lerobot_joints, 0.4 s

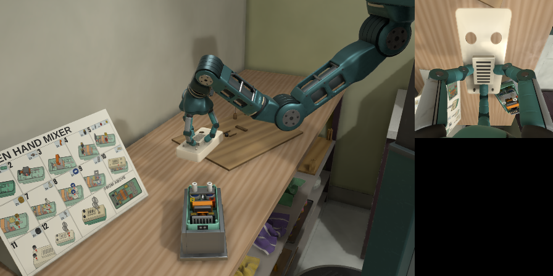R joints -68 47 83 -40 -108 -132, 338 460 182, 1 -1 -100, -100 1 -1, 39, tips 0 -30 151, 24 14 151, -22 13 150. Torso joints 665. Base. Camera -552 998 702, 75 -49 -45, -55 -84 -1
{"j1.pos": -68.2, "j2.pos": 47.0, "j3.pos": 82.8, "j4.pos": -39.8, "j5.pos": -107.8, "j6.pos": -131.7, "grip.pos": 26, "thumb_x.pos": 0.0, "thumb_y.pos": -29.7, "thumb_z.pos": 150.9, "index_x.pos": 24.5, "index_y.pos": 14.1, "index_z.pos": 150.7, "middle_x.pos": -22.1, "middle_y.pos": 12.7, "middle_z.pos": 150.1, "t1.pos": 664.8, "forward.pos": 0.0, "left.pos": 0.0, "turn_left.pos": 0.0}

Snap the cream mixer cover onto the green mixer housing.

{"j1.pos": -78.3, "j2.pos": 50.8, "j3.pos": 76.2, "j4.pos": -38.7, "j5.pos": -104.7, "j6.pos": -131.3, "grip.pos": 17, "thumb_x.pos": 0.0, "thumb_y.pos": -5.7, "thumb_z.pos": 140.0, "index_x.pos": -2.5, "index_y.pos": -5.9, "index_z.pos": 133.7, "middle_x.pos": 1.9, "middle_y.pos": -2.2, "middle_z.pos": 136.2, "t1.pos": 664.8, "forward.pos": 0.0, "left.pos": 0.0, "turn_left.pos": 0.0}
